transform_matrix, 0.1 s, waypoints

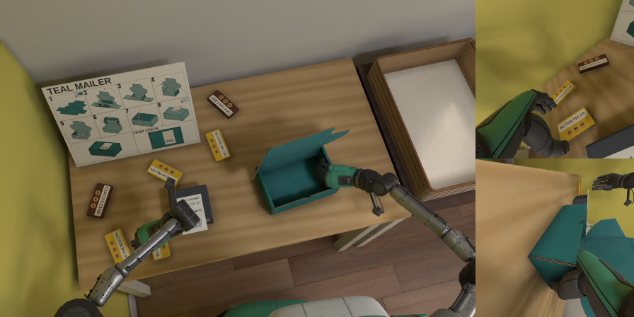R 599 -149 834, 70 8 -71, -18 98 -7, 4, tips 14 44 123, 21 62 123, 4 63 124, -12 63 122, -27 63 109. L 384 392 906, 1 0 -100, 24 -97 0, 69, tips 15 -5 124, 21 -89 126, 4 -89 125, -13 -89 121, -28 -104 102. Base. Camera 134 163 2121, 37 -1 -93, -3 -100 0
right matrix: -0.694 -0.182 0.697 0.599 -0.180 0.981 0.078 -0.149 -0.698 -0.071 -0.713 0.834; gripper: 0.004; thumb: 0.014 0.044 0.123; index: 0.021 0.062 0.123; middle: 0.004 0.063 0.124; ring: -0.012 0.063 0.122; little: -0.027 0.063 0.109
left matrix: 0.971 0.240 0.006 0.384 0.240 -0.971 -0.003 0.392 0.005 0.005 -1.000 0.906; gripper: 0.069; thumb: 0.015 -0.005 0.124; index: 0.021 -0.089 0.126; middle: 0.004 -0.089 0.125; ring: -0.013 -0.089 0.121; little: -0.028 -0.104 0.102
base: 0.000 0.000 0.000

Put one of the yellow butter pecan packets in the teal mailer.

right matrix: -0.706 -0.182 0.684 0.599 -0.180 0.981 0.076 -0.149 -0.685 -0.070 -0.725 0.824; gripper: 0.000; thumb: 0.020 0.080 0.101; index: 0.020 0.047 0.118; middle: 0.005 0.054 0.120; ring: -0.012 0.059 0.120; little: -0.027 0.062 0.109
left matrix: 0.969 0.245 0.004 0.382 0.245 -0.969 0.003 0.404 0.005 -0.002 -1.000 0.882; middle: 0.004 -0.088 0.125; little: -0.028 -0.103 0.102
base: 0.000 0.000 -0.001
